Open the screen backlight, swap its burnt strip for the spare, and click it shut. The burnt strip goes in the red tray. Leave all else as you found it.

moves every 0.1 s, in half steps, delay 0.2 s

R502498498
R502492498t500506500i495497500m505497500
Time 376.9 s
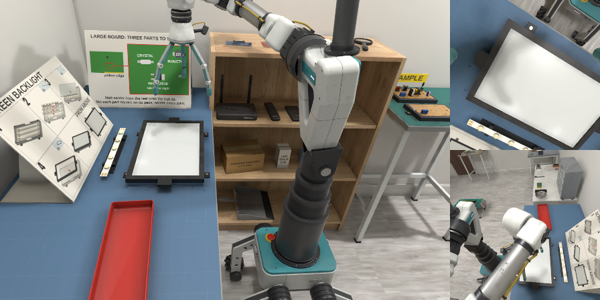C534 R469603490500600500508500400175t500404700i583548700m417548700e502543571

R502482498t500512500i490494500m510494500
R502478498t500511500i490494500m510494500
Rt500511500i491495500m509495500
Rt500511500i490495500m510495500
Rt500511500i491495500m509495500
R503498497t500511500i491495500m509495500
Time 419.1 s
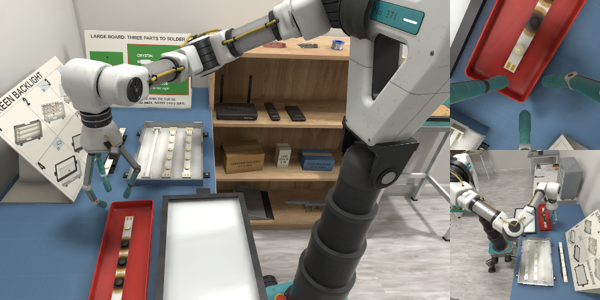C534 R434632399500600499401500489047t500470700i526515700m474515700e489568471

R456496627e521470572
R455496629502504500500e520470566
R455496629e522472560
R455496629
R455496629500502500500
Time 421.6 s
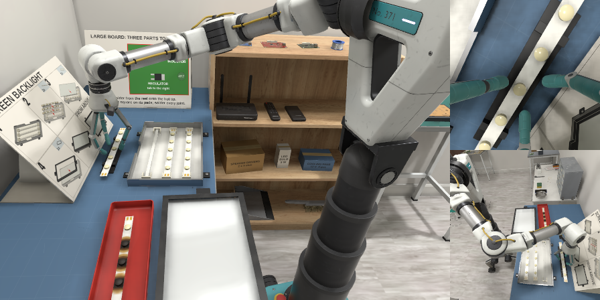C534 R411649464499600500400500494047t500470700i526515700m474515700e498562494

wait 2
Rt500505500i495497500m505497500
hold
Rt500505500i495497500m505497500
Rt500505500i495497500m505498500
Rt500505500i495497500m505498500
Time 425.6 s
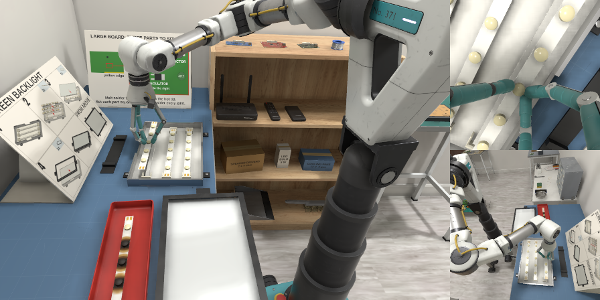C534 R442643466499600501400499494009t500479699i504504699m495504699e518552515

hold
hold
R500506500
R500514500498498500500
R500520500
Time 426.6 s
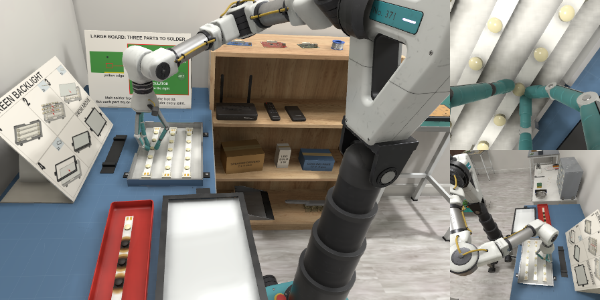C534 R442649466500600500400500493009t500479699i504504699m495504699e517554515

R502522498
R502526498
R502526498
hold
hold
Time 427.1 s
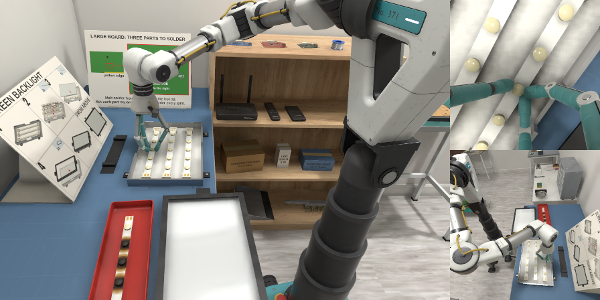C534 R442650466500600500400500492008t500478699i503503698m495503698e517555514

R504510501m512493495
R504500501t500511498i493496497m507496497
R504498501t500504500i506503500m495503500
Rt500501500i514507501m487507501
R502498498t500500501i514507501
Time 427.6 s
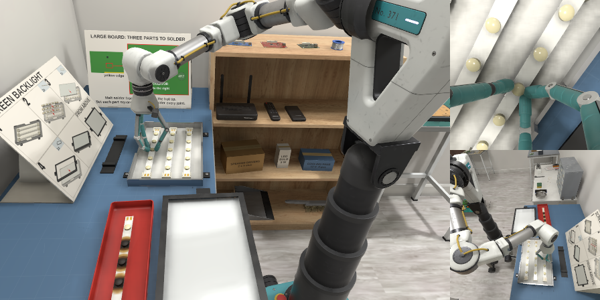C534 R442649466500600500400500492010t500479699i504504698m495504698e517555514

Ri511505501m491505501
Ri504502500
R502498500t500499499i502501500m497501500
Rt500496499i503502500m497502500
Rt500495499
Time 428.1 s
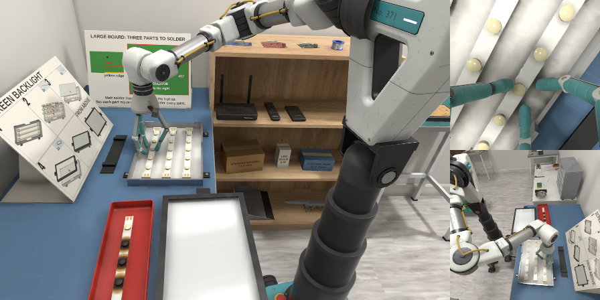C534 R442649466500600500400500492033t500477699i520511699m480511699e517554514

Ri502501500
Rt500497500i503501500m497502500
Rt500497501i504502500m496502500
hold
R502496498t500499500
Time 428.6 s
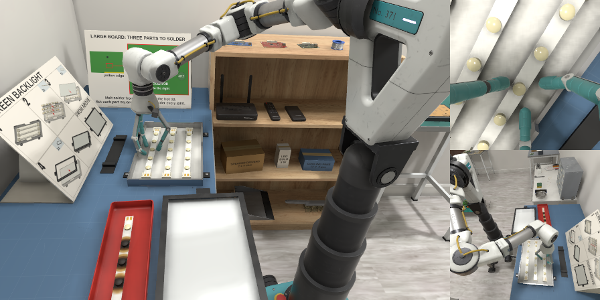C534 R442649466500600500400500492044t500471699i524514700m476514700e518554514

R502490498
R502464498500500502500
R500434498499500504500
R500424500499500514500
R501430504499500524500
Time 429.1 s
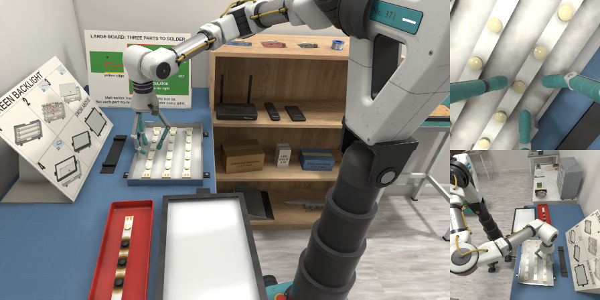C534 R442645466499600500400499492047t500470699i526515700m475515700e518552516

R501446506497500534500
R499456506497500542500
R497464505496500546500
R497466505496500548500
R497466505496500548500
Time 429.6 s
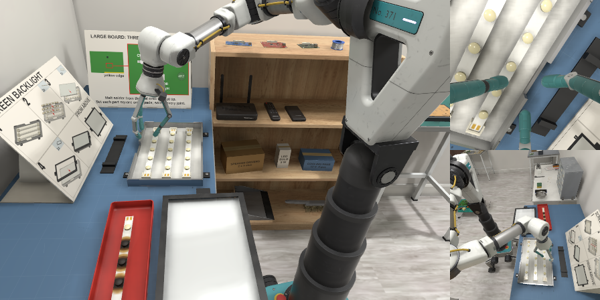C534 R439633468474597499404474493047t500470699i526515700m474515700e528541524

R497468505495500550500
R497468503495498550500
R499472504494498546500
R500478500495498532500
hold
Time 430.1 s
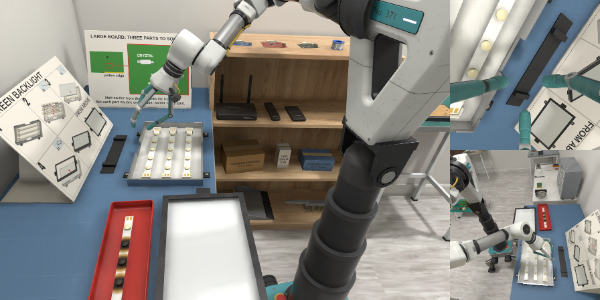C534 R436625470439579497421439495047t500470699i526515700m474515700e538529529

hold
hold
R502498498
hold
hold
B497501500
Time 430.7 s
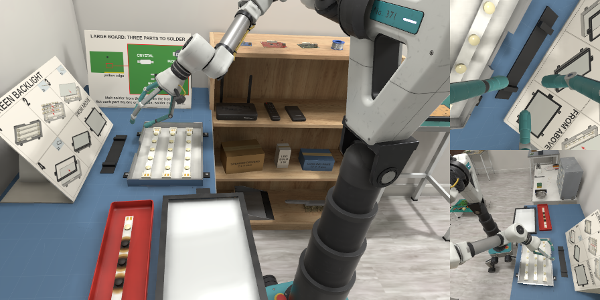C534 R436624469436577495423436495047t500470699i526515700m474515700e539527530

B489504500
B477509499
B465513499
B455517499
B447520499
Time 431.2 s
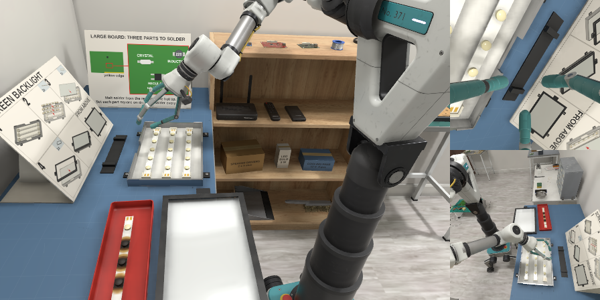C534 R448624469436577495423436495047t500470699i526515700m474515700e549526529

B443522498
B442522498
B443521498
B447519499
B454516499
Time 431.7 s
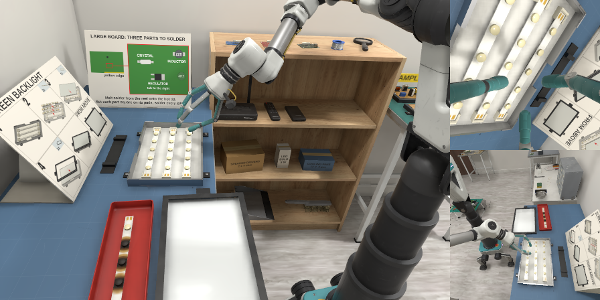C534 R478624465436577496423436495047t500470699i526515700m474515700e582527525

B463513499
R498500502 B475509499
B487505499
hold
hold
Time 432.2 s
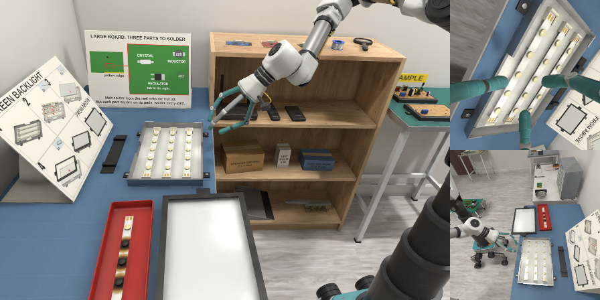C534 R497624464436577496424436496047t500470699i526515700m474515700e601526523

hold
hold
hold
R510500455500498508500
R517506414499494514500
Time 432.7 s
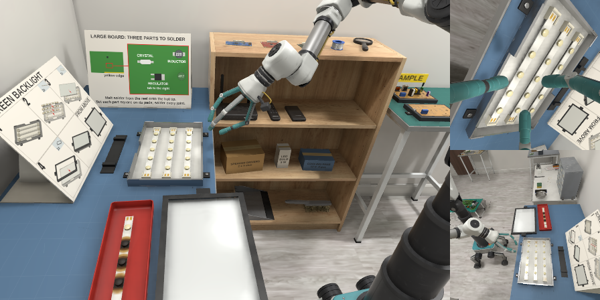C534 R497624464436577496423436496047t500470699i526515700m474515700e601527523

R524510382498492520500
R526510373497492522500
R526512373497492522500
R526510373497492522500
R531512378498490518500
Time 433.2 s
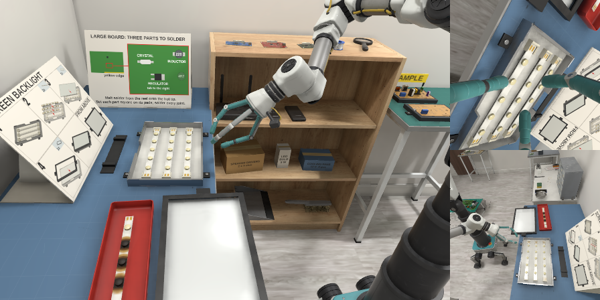C534 R500626442427568492432427493047t500470699i526515700m474515700e596544520

R537512379499488516500
R548514386499486512500e491584459
R555516389498486508500e492574459
R564518395499484504500
R568518396500482500500
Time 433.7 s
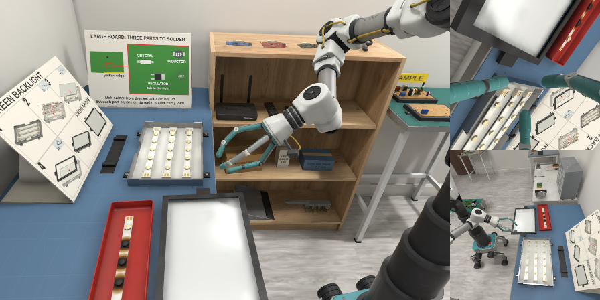C534 R507629416421560485441420488047t500470699i526515700m474515700e593567510

R572520397500480498500
R574520397500480498500e499558459
R574520397500480498500
R573518399500480498500
R573520399500480498500
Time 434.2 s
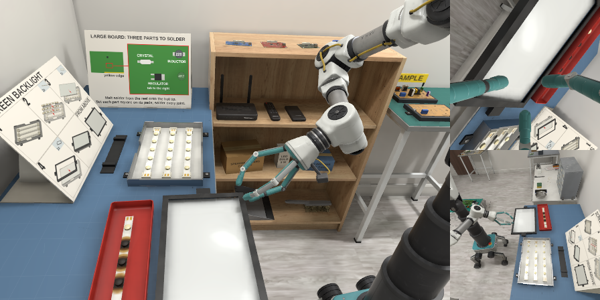C534 R522634393425560474443420480047t500470699i526515700m474515700e593582499

R570518405500482498500e503550449
R550512431500488498500
hold
hold
R502500498500498500500
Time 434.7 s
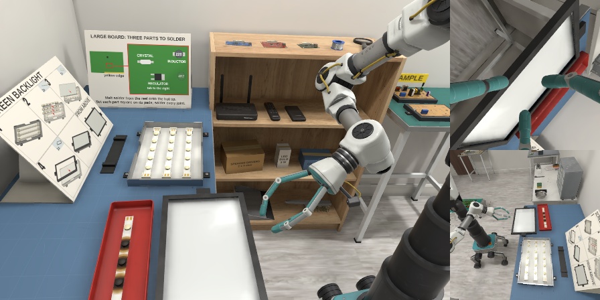C534 R534637376429561466445421473047t500470699i526515700m474515700e593592489

R502498498
hold
R500506498500506502500
R497522495498520508500
R495536493495532511500
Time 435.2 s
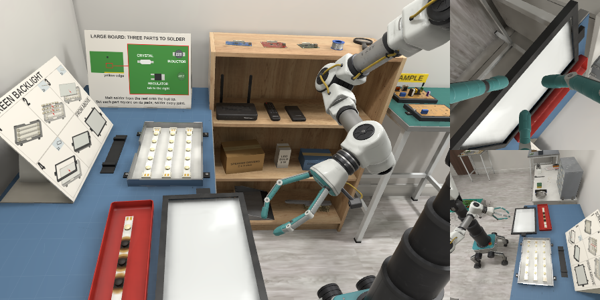C534 R534638375429561466445421473047t500470699i526515700m474515700e593592489

R496540491495538515500
R493542492494538517500
R490540492496534518500e528546439
R481538492497526516500e513532450
R471534492497516516500
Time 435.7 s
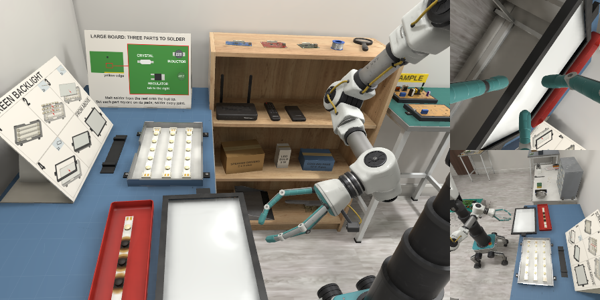C534 R532646375416552484449415490047t500470699i526515700m474515700e600604476

R462526494497508512500
R456514495
R455504492
R455498492
R455498492
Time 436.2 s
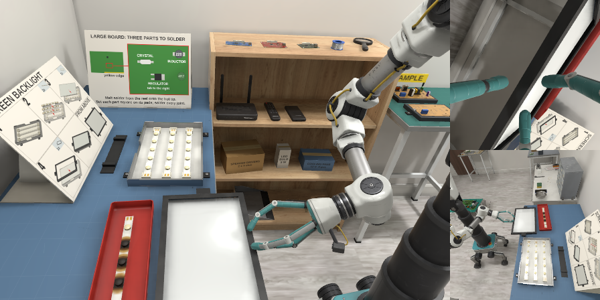C534 R522651374412546490455411495047t500470699i526515700m474515700e599607470

R455498492e472492496
R464496494500500502500i499499500m501499500
R482494496501498506500t500506499i492495498m508495498
R500494498501500506500t500502500i498499500m502499500
R508492500500500508500t500504500i496498500m503498500
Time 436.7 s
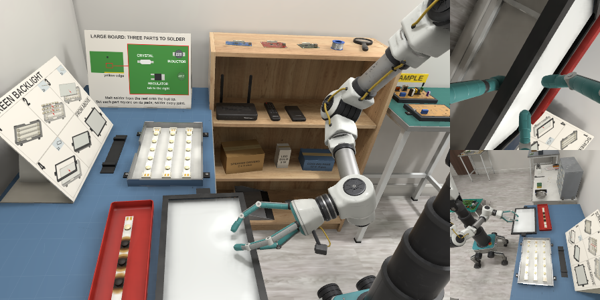C534 R514650373411545489456411495041t500472699i523513699m477513699e595606468

R508492500498500508500t500503501i497499501m503499501
R508492500498500508500t500499500i496498500
R508490500498500508500i496498500m504498500
R510490500499500506500i496498500m504497500
R508490500i496498500m504497500
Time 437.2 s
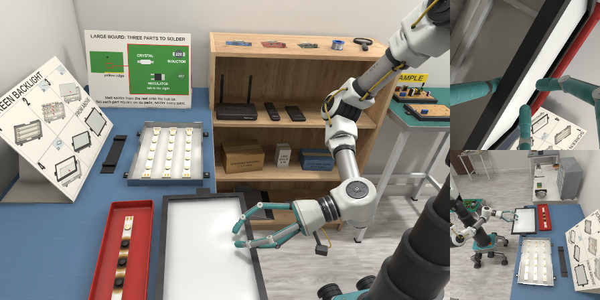C534 R515648373409539489461408496033t500471700i517510699m483510699e596606468

R506492499502500502500t500504499i497498499m503498499
Rt500511497i490494496m509495496
Rt500518495i482490492m518490492
Rt500519494i480488491m520489491
Rt500512496i487493494
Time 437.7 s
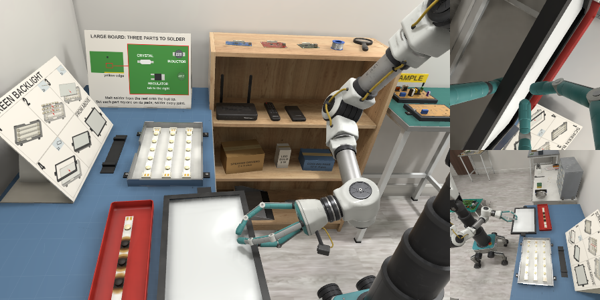C534 R516648374408538489462407495007t500481697i505503695m495503695e596607468

R502498498t500511498i483493494m517493494
R502498498500500502500
R502496498t500511497
R504494499499500504500t500513496i481492492m519491492
R504494499499500506500i481491492
R504494499499500506500t500514496
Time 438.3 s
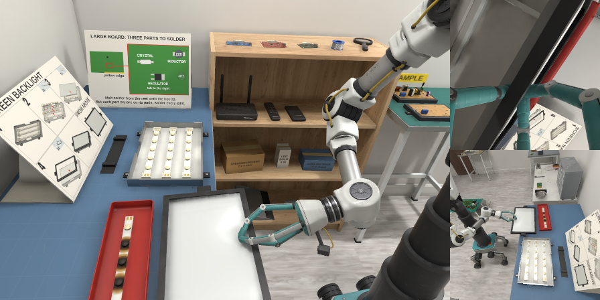C534 R516647374408537489463407495000t500488696i504500696m496500696e596607468

R504494499499500506500i480491491m520491491
R504492499498500508500t500514495
R502482498498500520500t500514495i479490491m521490491
R498470498497500532500
R494464499495500542500t500515495i479490490m521490490e489498494
